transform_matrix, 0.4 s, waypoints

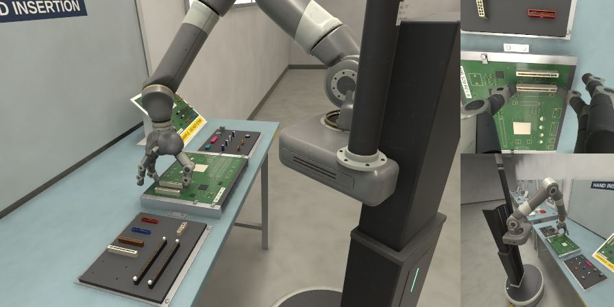R 470 322 76, 1 1 -100, 83 56 2, 79, tips 0 -53 176, 30 94 176, 0 49 178, -30 94 176. Base. Camera -322 658 575, 72 -53 -45, -61 -79 -6
matrix: -0.559 0.829 0.011 0.470 0.829 0.559 0.014 0.322 0.006 0.017 -1.000 0.076; gripper: 0.079; thumb: 0.000 -0.053 0.176; index: 0.030 0.094 0.176; middle: 0.000 0.049 0.178; ring: -0.030 0.094 0.176
base: 0.000 0.000 0.000

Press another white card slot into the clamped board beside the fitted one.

matrix: -0.560 0.828 0.015 0.470 0.829 0.560 0.016 0.322 0.005 0.021 -1.000 0.070; gripper: 0.064; thumb: 0.000 -0.040 0.175; middle: 0.000 0.030 0.175
